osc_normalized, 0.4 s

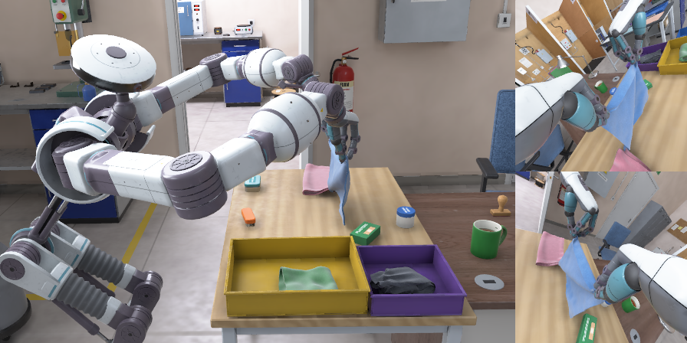R 839 -80 251, 11 13 -99, 62 77 17, 0, tips 21 44 155, 31 61 154, 6 61 154. L 826 138 246, 14 -11 -98, -77 61 -18, 0, tips 20 -49 153, 33 -56 153, 6 -66 154. Base. Camera 621 -1490 757, -3 93 -37, 100 2 -3

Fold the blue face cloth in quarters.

[0.000, 0.000, 0.000, 0.000, 0.000, 0.000, 1.00, 0.000, 0.000, 0.000, 0.000, 0.000, 0.000, 0.000, 0.000, 0.000, 0.000, 0.000, 0.000, 0.000, 0.000, 0.000, 1.00, 0.000, 0.000, 0.000, 0.000, 0.000, 0.000, 0.000, 0.000, 0.000, 0.000, 0.000, 0.000]
